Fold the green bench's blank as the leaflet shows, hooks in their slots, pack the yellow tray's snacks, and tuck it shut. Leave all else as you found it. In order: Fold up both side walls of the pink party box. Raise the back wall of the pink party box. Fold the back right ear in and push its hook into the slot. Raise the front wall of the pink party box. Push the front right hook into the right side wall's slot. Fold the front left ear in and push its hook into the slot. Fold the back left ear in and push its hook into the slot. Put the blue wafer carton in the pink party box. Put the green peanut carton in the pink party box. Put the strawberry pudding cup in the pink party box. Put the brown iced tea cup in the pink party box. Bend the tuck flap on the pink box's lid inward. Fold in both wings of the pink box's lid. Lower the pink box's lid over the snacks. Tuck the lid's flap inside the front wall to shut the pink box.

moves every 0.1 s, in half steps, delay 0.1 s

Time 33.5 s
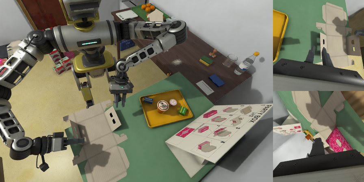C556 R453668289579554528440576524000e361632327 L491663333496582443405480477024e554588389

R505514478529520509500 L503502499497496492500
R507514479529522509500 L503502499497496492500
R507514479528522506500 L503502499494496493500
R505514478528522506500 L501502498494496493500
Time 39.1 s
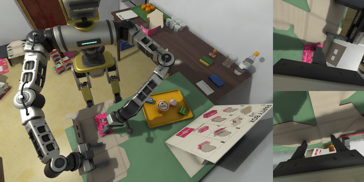C556 R477684280567567533456500590080e400632320 L472682305436570468437429469000e549621377

R536508517500510500500 L548504520503510499500
R536508517499508502500 L548504520502508501500
R534508518499508502500 L545504518500508500500
R528508515500508500500 L539502516501508498500
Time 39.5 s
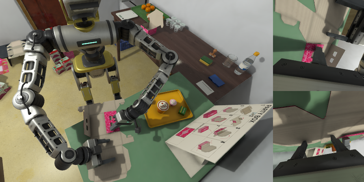C556 R485684284569567528462500592080e399633320 L482683309434570473435429473000e554623383

R516508509 L524502509
hold
R500508500499500502500 L500500500
hold
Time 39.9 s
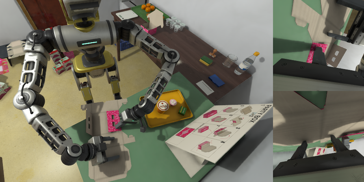C556 R489684286570566526465500594080e399633320 L488683311434571475434429475000e556624386

R497504501499500502460
R490488498499500502460
R480472491499502502460e477476492
R465466486499504502460e462472492 L500500500
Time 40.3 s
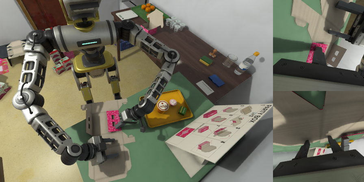C556 R489683286569567526465500594047e398632319 L488683311434571475434429475000e556624386

R445474486499506502462e443480496
R422478482499510502500e421482499
R406478479498514504500
R397480484499512506500
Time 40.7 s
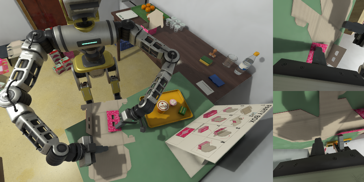C556 R477677282570568521470501595000e386627318 L488683311434571475434429475000e556624386

R399482489499510508500
R412488506499506508500
R429496525499502508500
R452500548499500506500e438480525
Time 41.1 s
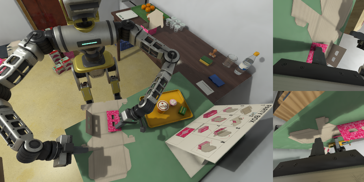C556 R455673281568572515478501598000e367623322 L488683311434571475434429475000e556624386

R469500567
R481500579
R492500580
R508500561
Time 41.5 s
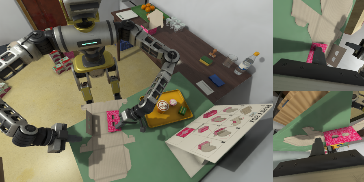C556 R447673294566574514478501598000e354620328 L488683311434571475434429475000e556624386

R525500536501500498500
R546502521502500495500
R559508516503500493500
R562518513502500495500
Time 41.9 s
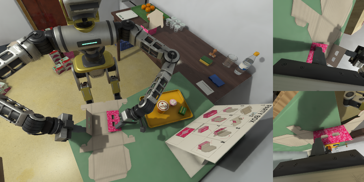C556 R453673304567573514478500598000e353620329 L488683311434571475434429475000e556624386

R558530513
R546536510e539510482
R534534507
R522526505
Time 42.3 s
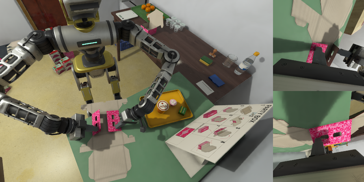C556 R465679307569571515478500598000e362623324 L488683311434571475434429475000e556624386

R510518502
R504508502
R500502500 L498498499500502500500
R500488500 L494484499500512500500
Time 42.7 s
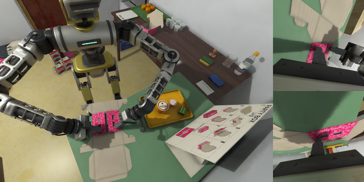C556 R468682307569571515478500598000e365625323 L488683311434571475434429475000e556624386

R498470499 L487468499500520500500
R496450498 L482452496498518499500e488476479
R492442499 L482440496497512497500
R481434494 L493436501494506489500
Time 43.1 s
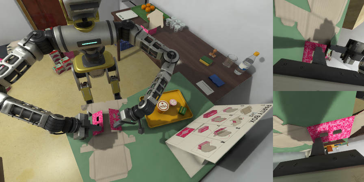C556 R468677307569571515479500598000e363622323 L485677311432571482431429483000e554622384

R471436487 L505440509489500480524
R468450479500502496500 L513454515485496476500
R469470473501502494500 L513472519484496473500
R466488463501504494500 L512488521482496472500
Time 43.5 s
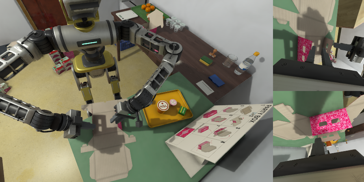C556 R462663304570570514479500598000e358618325 L486664313441578478422438489024e556610385

R466500454501506492500 L512494523482494472500e503446517
R467504452502508490500 L509498524482492472500
R469506453502508490500 L509500524482492472500
R473510453502506490500 L509502524482492472500
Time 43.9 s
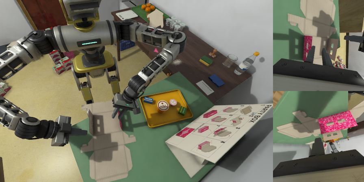C556 R455662295574566512483500599000e354620328 L488662317460584464411455493024e557599389

R483514455502504490500 L507504523482492472500
R494522455501500492500e516516494 L506504520481490474500
R503530455501498492500e531520485 L507504519481488474500
R514538456500496489500e544528480 L505506518481486474500
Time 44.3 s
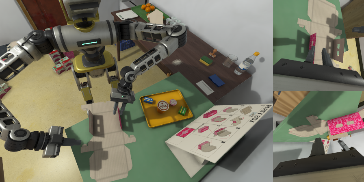C556 R451665286579560511486500599000e355624328 L489663322478585452405471492024e555592390

R523546455500492489500e560538479 L501508516479486473500
R527548455501492492500 L502508514478486475500
R528548458501492492500 L502508514482486476500
R522538466501494494500 L501506512485488480500
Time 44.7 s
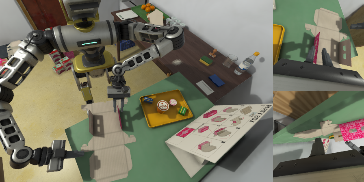C556 R454673276583554516481500598000e368631323 L490664326500579438402489486024e550591383

R515528476500496496500 L500502509489492486500e471498472
R508512486499498497500 L500500504494496493500
hold
hold
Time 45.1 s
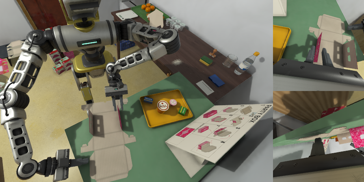C556 R459681270584550520477500597000e381636321 L490665328515571431402500479024e545592377

hold
L504516486500500500508
L510530474
L512538464
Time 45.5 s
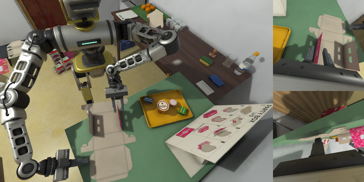C556 R459681270584550520477500597000e381636321 L491667326515571431402500478032e545593377

L512540459
L512538464e494522489
L509530471
R500502500 L505516485
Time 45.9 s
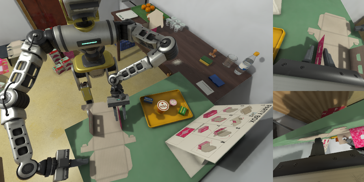C556 R459681270584550520477500597000e381635321 L494675318515571431402500478032e544598375

hold
L500500500500498500500
L500500500500498500468
hold
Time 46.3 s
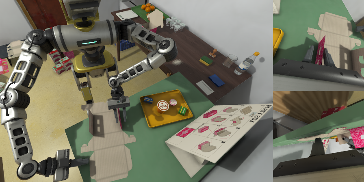C556 R459681270584550520477500597000e381635321 L494677317516571431402500478031e544600374

hold
hold
hold
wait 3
L501498503502498501500
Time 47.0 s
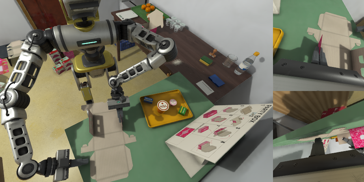C556 R459681270584550520477500597000e381635321 L494677317516571431402500478000e544600374

L509498509504490502500
L518498515505482502500
L518496515517482506500
L510494511527488508500
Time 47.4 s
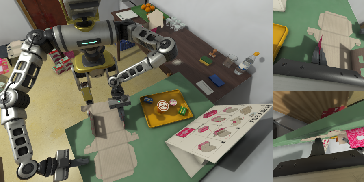C556 R459681270584550520477500597000e381635321 L496676319520572434404500471000e544600374

L504492506533494510500
L501492503534498511500e500476509
L500492500534500513500e498482505
L499494502534500513500e498490504
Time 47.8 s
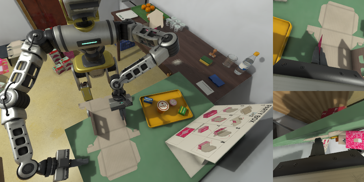C556 R459681270584550520477500597000e381636321 L498674320517588456406500465000e545595376

L502496501534500513500
L500496500534500513500
L500498500534500513500
L500498500534500511500
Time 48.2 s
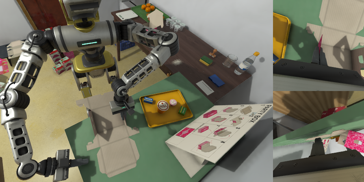C556 R459681270584550520477500597000e381636321 L498673320507598480406500465000e545594376

L500500500534500511500
L498500499534500513500
L501502498534500513500
L501502498532500512500
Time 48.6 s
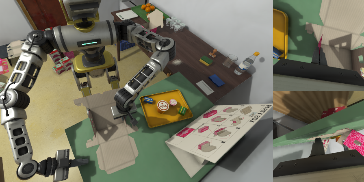C556 R459681270584550520477500597000e381636321 L498673320498600506406500465000e542599373

L501504498533500510500
L501504498533500510500e464524473
L500504500528500511500
L500502500521500507500
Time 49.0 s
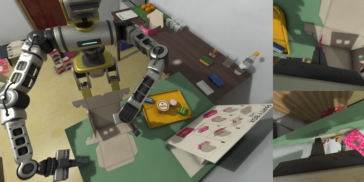C556 R459681270584550520477500597000e381636321 L498673319489595530406500465000e536605367

L500502500511500505500
L500502500504500502500
hold
hold
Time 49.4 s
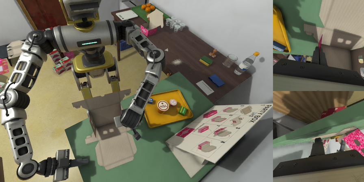C556 R459681270584550520477500597000e381636321 L498673320486592537406499465000e532608365

L501500498489500495500
L500498500477500492500
L499498502472500489500
L500498500468500488500
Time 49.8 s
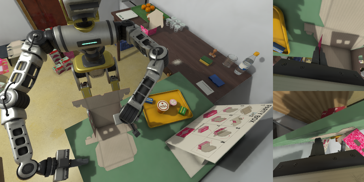C556 R459681270584550520477500597000e381636321 L498673320490596526406500465000e535606367

L500500500465500486500e528464526
L501500503464500488500
L500502504466500489500
L499502502466500487500
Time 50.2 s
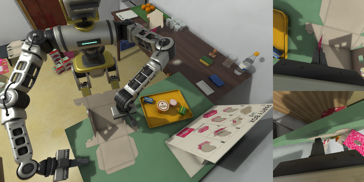C556 R459681270584550520477500597000e381636321 L498673320500600500406500466000e542598372

L500504500466500487500
L500506500466500487500
L499506502466500487500e502478510
L499508502466498487500
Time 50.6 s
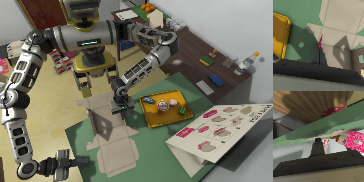C556 R459681270584550520477500597000e381636321 L497673320510596474406500466000e544594376

L500510500466498487500
L501510498466500487500
L503512499466500487500
L501512498466500489500
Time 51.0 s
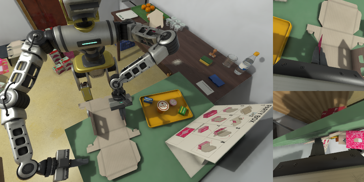C556 R459681270584550520477500597000e381636321 L497675320519585450406500465000e543592376

L501510498472500489500
L501508498477500492530
hold
L500502500496500498500
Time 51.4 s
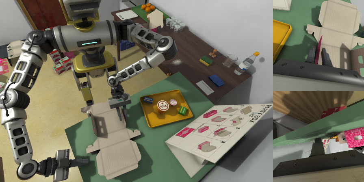C556 R459681270584550520477500597000e381636321 L497677320524571434406499466030e542597373

hold
hold
hold
L499496502e498490499
L495482515e497480503
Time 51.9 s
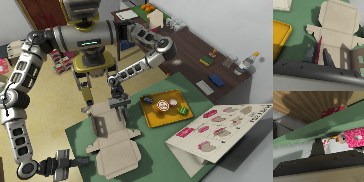C556 R459681270584550520477500597000e381636321 L497677320524571434406500466030e542598373

L488466532
L481454542504500502500
L478452543508500501536
L471466531519500506500
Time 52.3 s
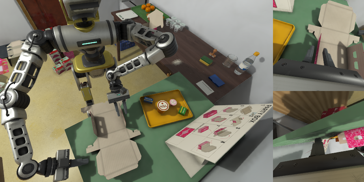C556 R459681270584550520477500597000e381636321 L495670326524572434406499466030e542593374

L467480516530498511500
L464488506534498511500
L462492502536500512500e487488494
L461496500535502514500e484494491
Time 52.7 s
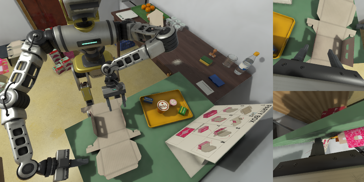C556 R459681270584550520477500597000e381636321 L488665331519584450406500465066e540587375

L461498500535500514500
L457502498535500514500
R500500500 L455506497535500514500
L454512495535500514500
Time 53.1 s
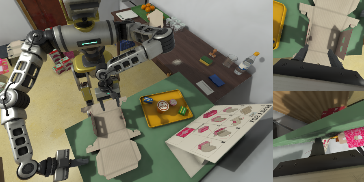C556 R459681270584550520477500597000e381636321 L479664331510596474406500465066e536588372

L455518493534500513500
L466534493524500509500
L477550496513500506500
L489566500505500502500
